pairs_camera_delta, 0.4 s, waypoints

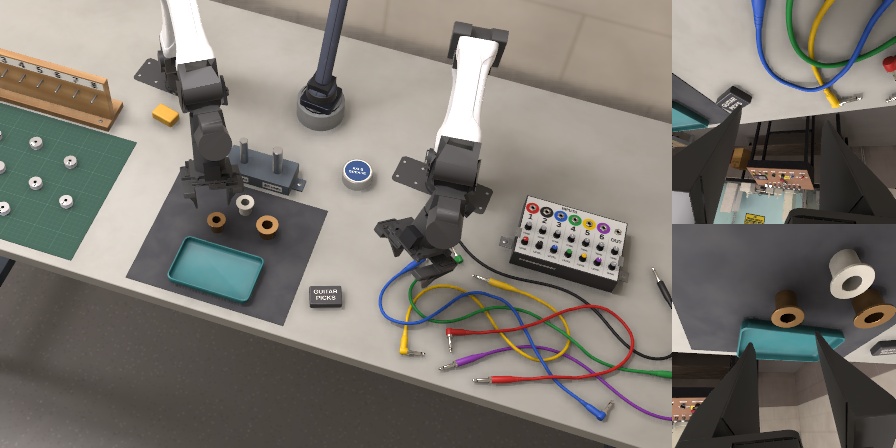R -233 -44 1810, 2 88 48, 98 -11 17, 56. L 138 78 1723, -45 70 56, 59 70 -40, 75. Camera 1562, 6 -56 -83

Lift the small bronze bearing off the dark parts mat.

R: position x=+3 y=+31 z=+33 rotation rx=-0.2 ry=+0.4 rz=-1.3
